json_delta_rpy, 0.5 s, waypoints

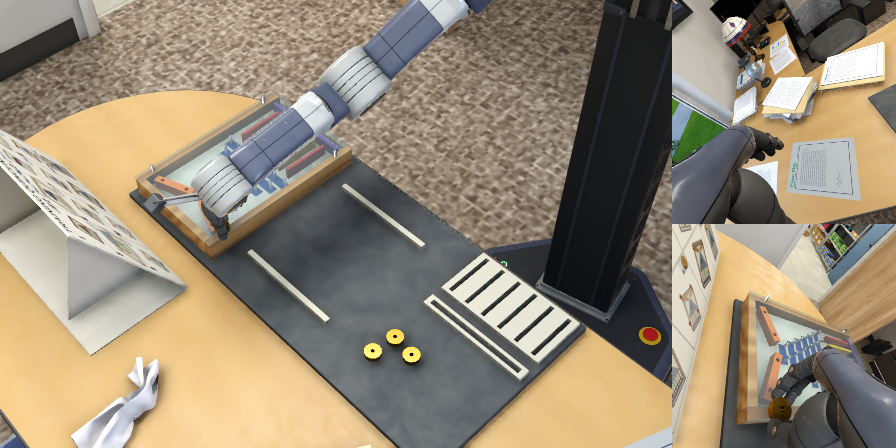R 527 -457 71, 0 0 -100, -67 -75 0, 19, tips 14 29 124, 24 62 126, 6 64 125, -10 42 56, -22 42 51. L 371 334 413, 0 0 -100, -100 0 0, 96, tips 15 12 123, 21 -106 124, 4 -106 125, -13 -107 122, -28 -104 102. Base. Camera 1179 298 1189, -52 -40 -76, -58 82 -4

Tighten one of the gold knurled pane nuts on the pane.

{"right": {"rotation": {"roll": -0.1, "pitch": 0.1, "yaw": 9.9}, "grip": 0.32, "thumb": {"thumb_x": 0.0, "thumb_y": -6.7, "thumb_z": 0.3}, "index": {"index_x": -0.5, "index_y": 8.3, "index_z": 0.4}, "middle": {"middle_x": 0.1, "middle_y": 7.1, "middle_z": 0.4}, "ring": {"ring_x": 0.2, "ring_y": -0.6, "ring_z": 1.2}, "little": {"little_x": 0.0, "little_y": 0.0, "little_z": 1.0}}, "left": {"position": {"x": -0.1, "y": 0.0, "z": 0.2}, "rotation": {"roll": 0.1, "pitch": -0.1, "yaw": 0.0}}, "base": {"forward": -0.2, "left": 0.0, "turn_left": 0.0}}
